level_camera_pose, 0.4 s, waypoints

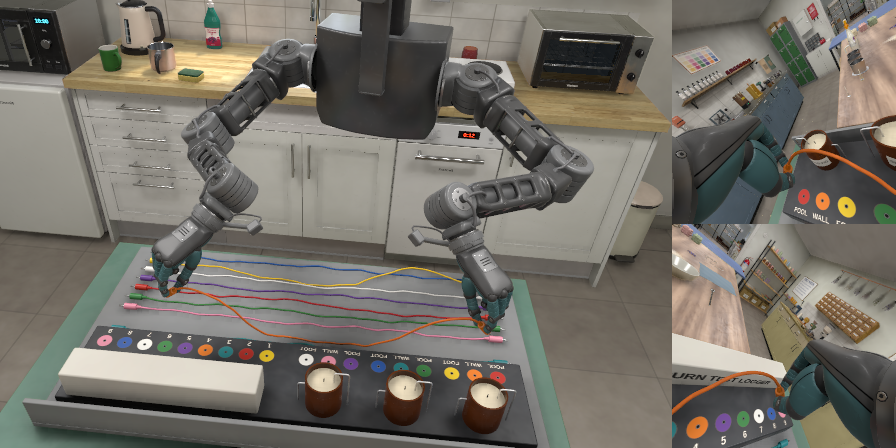R -287 706 751, -29 95 -11, -63 -28 -72, 2, tips 15 35 124, 16 59 125, 6 45 62, -10 43 55. L 291 713 687, 13 98 -17, -50 22 84, 2, tips 16 -34 124, 16 -58 125, 7 -45 63, -10 -43 56. Base. Camera 899, 2 59 81, 100 -3 0
R428676438471595489437472428002t500500500i500500500m500500500r500500500 L573678422513598483450522584002t500500500i500500500m500500500r500500500 B500500500

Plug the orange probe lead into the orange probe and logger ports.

R440678429489596474421476444000t501509497i501492497m500500501 L572687419495596473436518575001t501491498i501508497r500501500
